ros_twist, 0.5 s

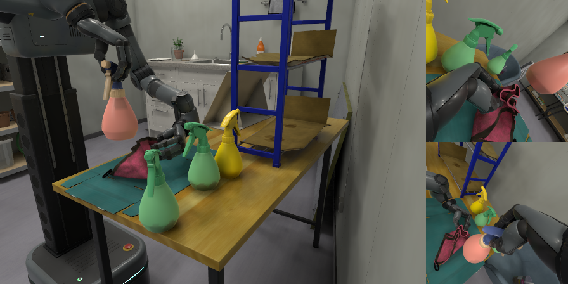R 490 -77 321, -1 0 -100, 82 57 -1, 11, tips 16 29 123, 24 58 125, 6 56 124, -13 52 120. L 497 19 94, -27 -94 -23, -96 25 11, 2, tips 14 -28 123, 23 -47 124, 6 -48 125, -12 -45 120. Base. Camera 1148 -534 413, -58 75 -34, 79 61 -1

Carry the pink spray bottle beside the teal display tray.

right_twist: {linear: {x: -0.002, y: 0.000, z: -0.014}, angular: {x: 0.07, y: 0.06, z: 0.33}}
right_gripper: {position: 0.000}
right_thumb: {thumb_x: 0.000, thumb_y: 0.000, thumb_z: 0.000}
right_index: {index_x: 0.000, index_y: 0.000, index_z: 0.000}
right_middle: {middle_x: 0.000, middle_y: 0.000, middle_z: 0.000}
right_ring: {ring_x: 0.000, ring_y: 0.000, ring_z: 0.000}
left_twist: {linear: {x: 0.003, y: 0.000, z: 0.009}, angular: {x: 0.06, y: -0.02, z: 0.00}}
left_gripper: {position: 0.000}
left_thumb: {thumb_x: 0.000, thumb_y: 0.000, thumb_z: 0.000}
left_index: {index_x: 0.000, index_y: 0.000, index_z: 0.000}
left_middle: {middle_x: 0.000, middle_y: 0.000, middle_z: 0.000}
left_ring: {ring_x: 0.000, ring_y: 0.000, ring_z: 0.000}
cmd_vel: {linear: {x: 0.000, y: 0.000}, angular: {z: 0.000}}
